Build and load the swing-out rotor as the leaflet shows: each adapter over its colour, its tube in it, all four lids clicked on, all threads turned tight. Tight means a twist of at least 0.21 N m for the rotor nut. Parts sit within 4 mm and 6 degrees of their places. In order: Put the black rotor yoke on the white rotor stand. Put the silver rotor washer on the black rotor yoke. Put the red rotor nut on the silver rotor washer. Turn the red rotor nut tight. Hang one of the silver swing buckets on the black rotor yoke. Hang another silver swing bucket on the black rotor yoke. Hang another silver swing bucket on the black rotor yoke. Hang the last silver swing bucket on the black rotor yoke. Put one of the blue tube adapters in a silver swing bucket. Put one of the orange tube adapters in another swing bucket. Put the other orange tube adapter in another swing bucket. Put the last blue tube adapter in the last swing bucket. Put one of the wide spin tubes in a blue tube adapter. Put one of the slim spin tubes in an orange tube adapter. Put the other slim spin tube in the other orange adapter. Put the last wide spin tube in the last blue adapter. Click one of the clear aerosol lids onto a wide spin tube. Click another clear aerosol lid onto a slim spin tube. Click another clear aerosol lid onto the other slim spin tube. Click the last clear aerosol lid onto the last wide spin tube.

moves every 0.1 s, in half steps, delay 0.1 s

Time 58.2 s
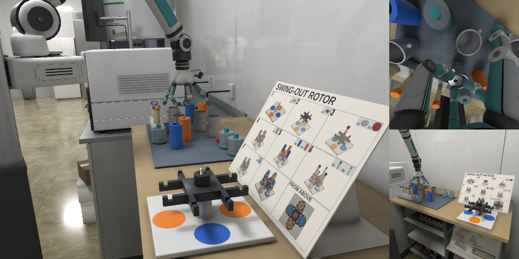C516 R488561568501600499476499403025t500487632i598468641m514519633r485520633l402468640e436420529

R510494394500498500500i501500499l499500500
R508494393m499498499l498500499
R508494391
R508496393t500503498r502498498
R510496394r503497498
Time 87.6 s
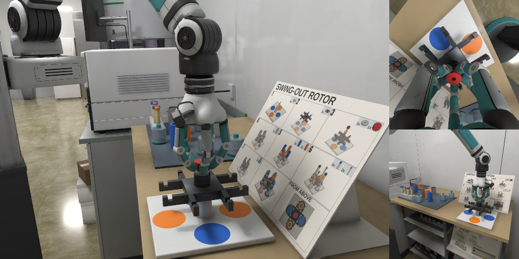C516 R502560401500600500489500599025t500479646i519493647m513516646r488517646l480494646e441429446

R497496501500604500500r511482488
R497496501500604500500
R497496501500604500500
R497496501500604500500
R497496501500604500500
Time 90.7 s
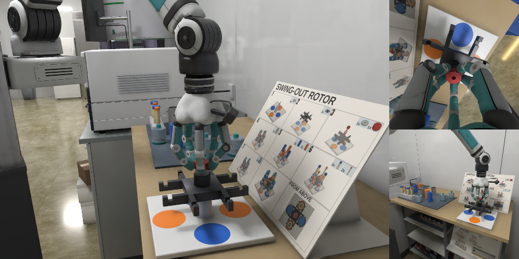C516 R502560401500600500407500536030t500476647i522493647m513518646r486518646l478492646e441429446

R497498501500476500500t500495500i505498500l496499500
R500500500500452500500t500498500l498500500
R500500500500422500500t500500501
R497498501500402500500m501501500
R497498503501396498500
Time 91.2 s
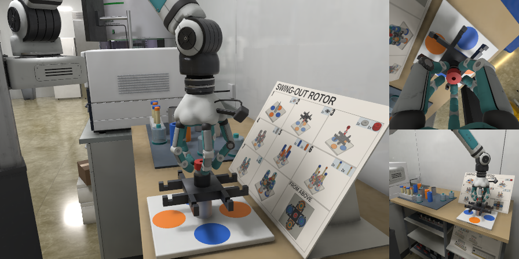C516 R502560401500600500400500500040t500471646i527491646m516522646r483523646l473491646e441429446

R497498501501396498500
R498498499500396500500
R500496500500396500500
R499498502500398500500
R497498501500398500500
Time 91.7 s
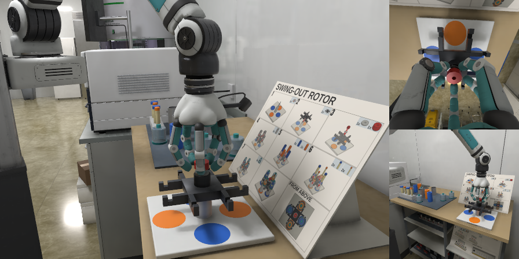C516 R502560401500600500445500417041t500471647i527491646m517523646r483523646l473491646e441429446

R497498501500396500500
R497498501500396500500
R497498501500396500500
R499498502500396500500
R499498502500396500500
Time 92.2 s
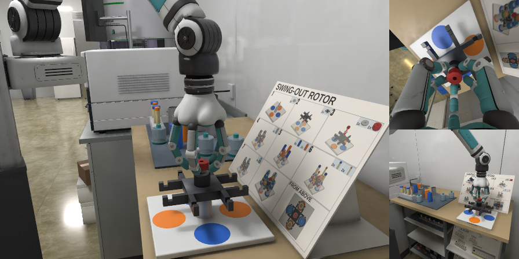C516 R502560401500600500548500412041t500471647i527491646m517523646r483523646l473491646e441429446

R497498501500396500500
R497498501500398500500
R497498501500398500500
R499498502500396500500
R499498502500396500500
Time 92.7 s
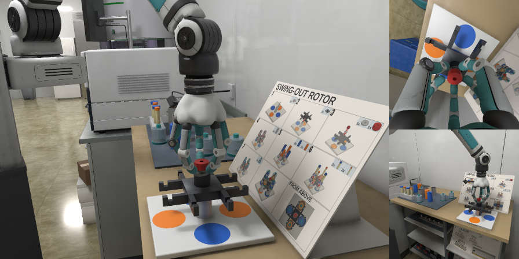C516 R502560401500600500598500482041t500471647i527491646m517523646r483523646l473491646e441429446

R497498501500396500500
R497498501500396500500
R497498501500396500500
R499498502500396500500
R499498502500398500500t500504499i498501500m498498500r502498500l502501500
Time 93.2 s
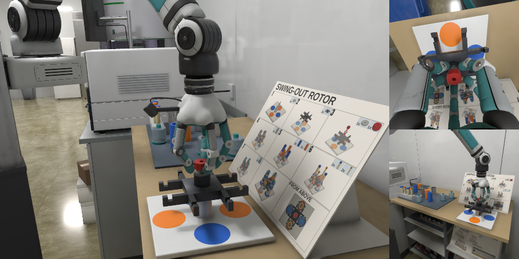C516 R502560401500600500569500572041t500471647i527491646m517523646r483523646l473491646e441429446

R497498501500398500500t500505499i496501500m497497500r503497500l504502500
R497498501500396500500t500505500m497497500r503496500
R497498501500396500500t500504500i496501500m497496500r503496500l504501500
R497498501501402498500t500504500i496502500m497496500r502496500l504501500
R497498501501422498500t500499500i496502500m497496500r503496500l504501500
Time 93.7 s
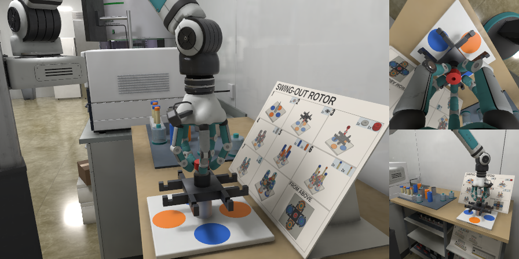C516 R502560401500600500478500598032t500477646i524492646m514520646r486519647l476492646e441429446

R497498501500452500500t500499500i495502500m497496500r501498500l504502500
R497498501500492500500i495501500m499498500r501500500l499500500
R497498501500532500500t500502500i498500499m499498499r503497499l502502499
R497498501500570500500t500508496i490503494m494491494r508491494l510504494
R499498502500594500500t500512495i485506491m490486491r511485491l517506491
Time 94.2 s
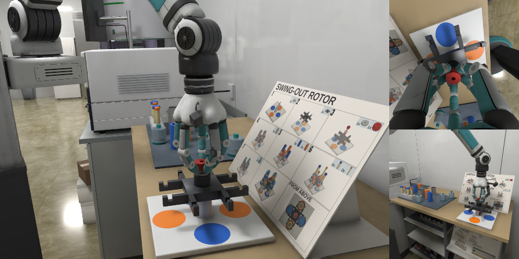C516 R502560401500600500452500588029t500476647i520493647m512517647r487518647l477493647e441429446

R499498502498602499500m490487491r510485490l517505491
R497496501498604499500t500512494i483507490m488485490r511483489l519505490
R498496499500604500500t500513493i481508488m487484488r512481487l521505489
R498496499500604500500
R498496499500604500500
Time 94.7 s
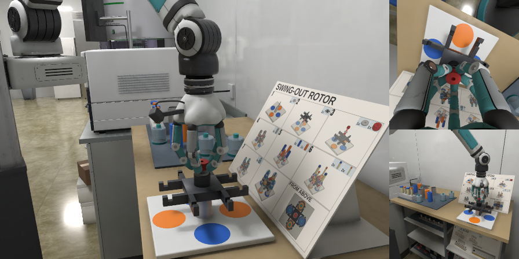C516 R502560401500600500543500590025t500479646i518493646m512515646r488517647l479494646e441429446

R498496499500604500500
R496496498500604500500
R496496498500604500500
R496496498500604500500
R496496500500604500500
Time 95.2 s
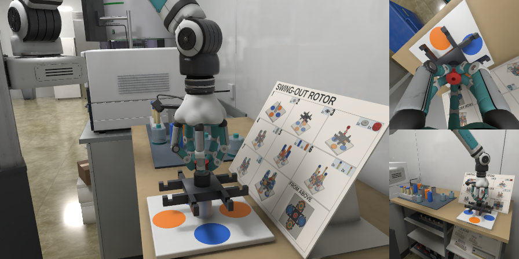C516 R502560401500600500599500514025t500479646i518493646m512515646r488517647l479494646e441429446

R496496500500604500500
R496496500500604500500
R494496500500604500500
R494496500500604500500
R494496500500604500500
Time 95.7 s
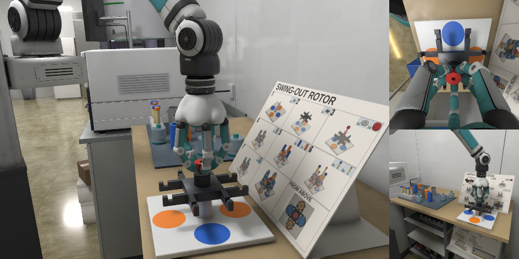C516 R502560401500600500566500425025t500479646i518493646m512515646r488517646l480494646e441429446

R495496502500602500500
R495496502500602500500
R495496502500604500500
R495496502500604500500
R495494502500604500500
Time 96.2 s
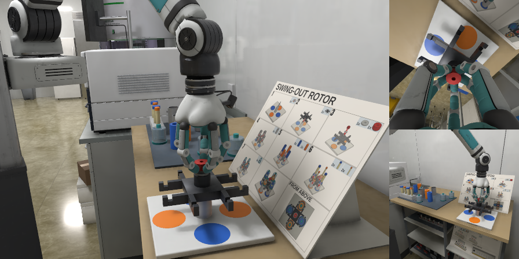C516 R502560400500600500464500407025t500479646i518493646m512515646r489517646l480494646e442429446

R495494502500604500500
R495496502500604500500i482508489m486485488
R495494502500604500500
R497494503500604500500
R497494503500602500500t500511494i485507491m489488491r510485490l516505491
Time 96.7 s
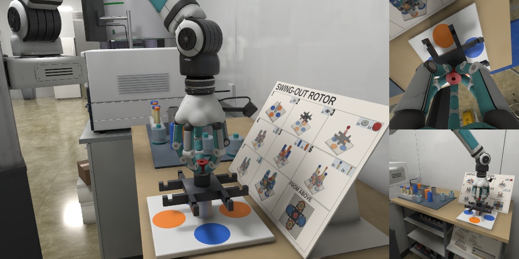C516 R502560400500600500405500469025t500479646i519493646m512515646r488517646l480493646e441429446

R497494503500584500500t500504498i494502497m496495497r504494497l507502497
R497494503500562500500t500499500i501500500m501500500r500501500l499500500
R497494503500534500500
Rm500501500r499500500
R499496502500502500500t500500499i500501499r499500499l500500499
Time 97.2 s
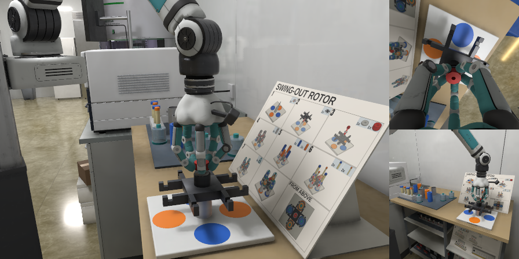C516 R502560401500600500406500535028t500477646i520492647m514516647r488518647l478493647e441429446

Rt500498499i502500499m500503499r498502499l498499499
R497498501t500495500i506499500m503506500r496506500l495498500
Rt500495500i507499499m504507499r496505500
R497500501500486500500i505499500m503505500
R497500501500470500500t500499500i502500500
